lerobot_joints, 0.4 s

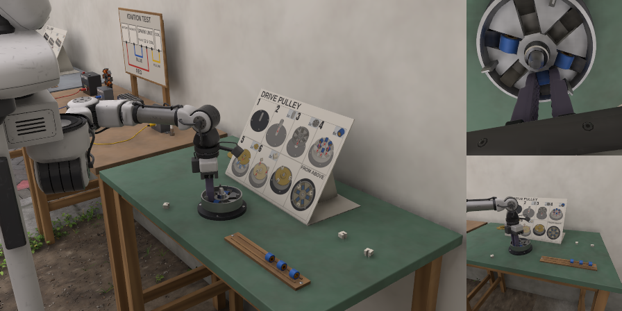R joints -75 92 88 124 -93 -90 153, 629 87 46, 0 -1 -100, -38 -93 1, 14. Torso joints 628. Base. Camera 104 -1110 676, 42 83 -37, 89 -46 -4
{"j1.pos": -75.2, "j2.pos": 92.2, "j3.pos": 87.8, "j4.pos": 124.3, "j5.pos": -93.4, "j6.pos": -90.0, "j7.pos": 153.0, "grip.pos": 13, "t1.pos": 628.2, "forward.pos": 0.0, "left.pos": 0.0, "turn_left.pos": 0.0}

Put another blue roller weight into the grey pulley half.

{"j1.pos": -75.2, "j2.pos": 92.1, "j3.pos": 87.8, "j4.pos": 124.3, "j5.pos": -93.4, "j6.pos": -90.0, "j7.pos": 153.0, "grip.pos": 18, "t1.pos": 628.2, "forward.pos": 0.0, "left.pos": -0.2, "turn_left.pos": 0.0}
